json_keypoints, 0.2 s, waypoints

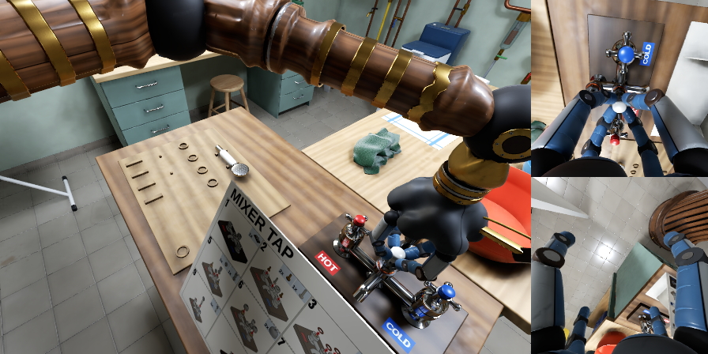R 557 -416 323, 0 0 -100, 0 100 0, 195, tips 0 -110 179, 109 0 179, 0 109 179, -109 0 179. L 777 137 146, 0 0 -100, -43 -90 0, 20, tips 0 19 179, 19 0 179, 0 -20 179, -20 0 179. Base. Camera 439 43 569, 32 62 -71, 91 -41 4
{"right": {"points": [557.7, -415.5, 442.8, 557.5, -523.4, 323.0, 557.4, -308.0, 322.6], "thumb": [0.0, -109.6, 178.9], "index": [109.4, 0.0, 179.0], "middle": [0.0, 109.4, 179.0], "ring": [-109.4, 0.0, 179.0]}, "left": {"points": [776.1, 137.1, 266.0, 768.1, 118.9, 146.0, 785.2, 155.2, 146.0], "thumb": [0.0, 19.4, 178.8], "index": [19.4, 0.0, 179.1], "middle": [0.1, -20.3, 178.9], "ring": [-20.4, -0.1, 178.7]}, "base": [0.0, 0.0, 0.000]}

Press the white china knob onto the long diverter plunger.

{"left": {"points": [776.6, 137.1, 260.4, 771.9, 125.7, 140.4, 782.6, 148.6, 140.4], "thumb": [0.0, 6.9, 172.3], "index": [1.3, 1.6, 169.1], "middle": [-0.2, -2.4, 168.8], "ring": [-2.5, -0.8, 168.7]}, "base": [0.0, 0.1, 0.000]}
